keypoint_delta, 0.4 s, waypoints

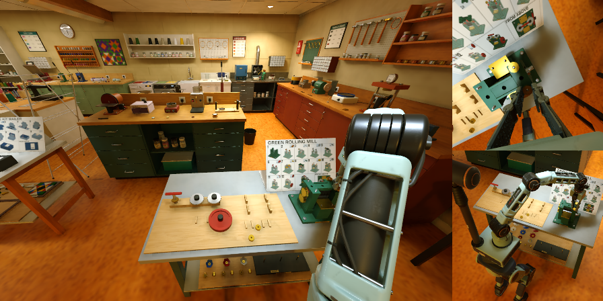R 505 487 479, 0 100 1, 98 0 -19, 22. Base. Camera 679, 0 54 84, 100 0 0

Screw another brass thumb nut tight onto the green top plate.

R499500500524500522476500474 B500500500
